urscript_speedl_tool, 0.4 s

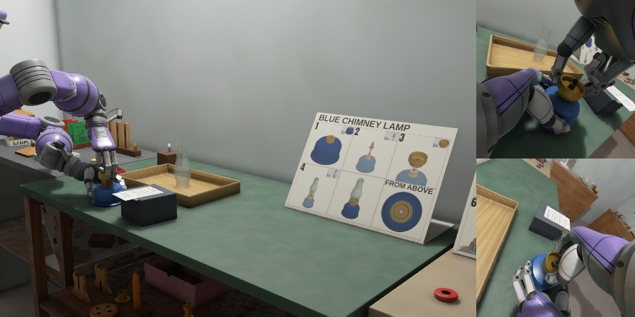R -384 391 1504, 0 100 0, 43 0 -90, 46, tips 15 15 124, 23 75 125, 6 76 125, -10 41 58. L -391 452 1510, 49 55 -68, -81 0 -58, 79, tips 16 1 125, 24 -92 126, 6 -93 125, -10 -43 56. Base. Camera 482, 0 22 97, 100 0 0

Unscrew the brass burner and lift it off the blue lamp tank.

speedl(in_tool([0.000, -0.005, 0.001, -0.01, 0.00, -1.42]), a=5) # right
rq_move(175) # right
set_thumb([0.000, 0.009, 0.000]) # right
set_index([0.000, -0.004, 0.001]) # right
set_middle([0.002, -0.007, -0.002]) # right
set_ring([0.000, 0.003, -0.006]) # right
speedl(in_tool([0.000, 0.000, 0.000, 0.00, 0.00, 0.00]), a=5) # left
rq_move(84) # left
set_thumb([0.000, 0.000, 0.000]) # left
set_index([0.000, 0.000, 0.000]) # left
set_middle([0.000, 0.000, 0.000]) # left
set_ring([0.000, 0.000, 0.000]) # left
set_base([0.000, 0.000, 0.000])
